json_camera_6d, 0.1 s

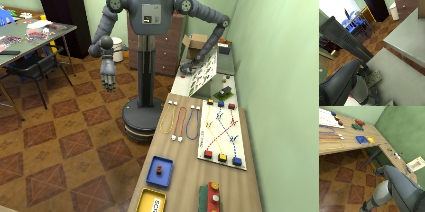R -264 -128 990, -7 74 67, 18 67 -72, 96, tips 15 -12 123, 21 106 124, 4 106 125, -13 107 122, -28 104 102. L 244 -307 1637, -7 74 67, 92 30 -24, 27, tips 15 -17 107, 16 -76 107, 6 -43 74, -10 -40 66, -21 -39 60. Base. Camera 845, 7 -74 -67
{"right": {"position": [-0.264, -0.128, 0.990], "rotation": [0.981, -0.072, 0.178, 0.180, 0.667, -0.723], "gripper": 0.096, "thumb": [0.015, -0.012, 0.123], "index": [0.021, 0.106, 0.124], "middle": [0.004, 0.106, 0.125], "ring": [-0.013, 0.107, 0.122], "little": [-0.028, 0.104, 0.102]}, "left": {"position": [0.244, -0.307, 1.637], "rotation": [0.376, -0.602, 0.704, 0.924, 0.298, -0.239], "gripper": 0.027, "thumb": [0.015, -0.017, 0.107], "index": [0.016, -0.076, 0.107], "middle": [0.006, -0.043, 0.074], "ring": [-0.010, -0.040, 0.066], "little": [-0.021, -0.039, 0.060]}, "base": [0.000, 0.000, 0.000]}

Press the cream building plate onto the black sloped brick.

{"right": {"position": [-0.264, -0.128, 0.990], "rotation": [0.981, -0.072, 0.178, 0.180, 0.667, -0.723], "gripper": 0.096, "thumb": [0.015, -0.012, 0.123], "index": [0.021, 0.106, 0.124], "middle": [0.004, 0.106, 0.125], "ring": [-0.013, 0.107, 0.122], "little": [-0.028, 0.104, 0.102]}, "left": {"position": [0.244, -0.305, 1.639], "rotation": [0.377, -0.602, 0.704, 0.924, 0.300, -0.238], "gripper": 0.014, "thumb": [0.017, -0.028, 0.107], "index": [0.017, -0.066, 0.108], "middle": [0.006, -0.043, 0.075], "ring": [-0.010, -0.040, 0.067], "little": [-0.021, -0.039, 0.059]}, "base": [0.000, 0.000, 0.000]}
